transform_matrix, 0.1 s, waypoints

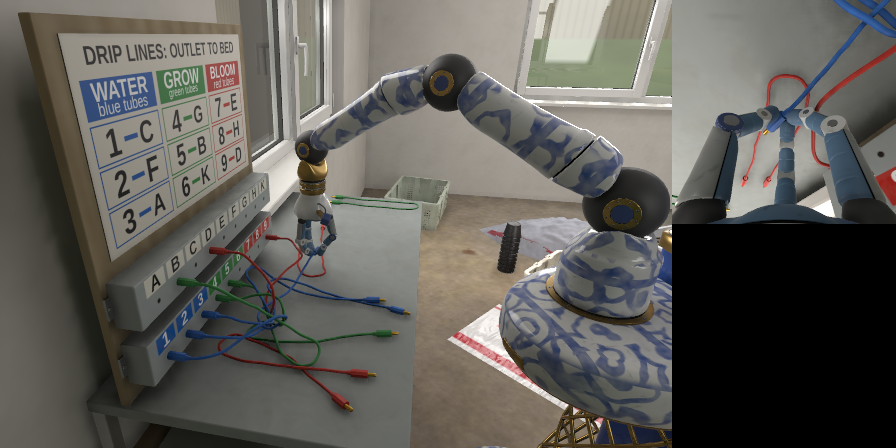R 495 -392 53, 0 1 -100, 94 -33 0, 7, tips 0 -15 147, 8 8 145, -5 7 143. Base. Camera 608 530 529, -16 -90 -40, -98 18 0
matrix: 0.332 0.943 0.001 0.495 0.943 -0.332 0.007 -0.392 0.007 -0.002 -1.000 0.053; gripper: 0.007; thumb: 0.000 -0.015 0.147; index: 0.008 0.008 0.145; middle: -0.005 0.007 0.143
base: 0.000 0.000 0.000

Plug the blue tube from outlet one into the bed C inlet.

matrix: 0.332 0.943 0.000 0.487 0.943 -0.332 0.008 -0.386 0.008 -0.003 -1.000 0.068; gripper: 0.000; thumb: 0.000 0.001 0.138; index: -0.006 -0.004 0.135; middle: 0.004 -0.003 0.135
base: 0.000 0.001 0.000
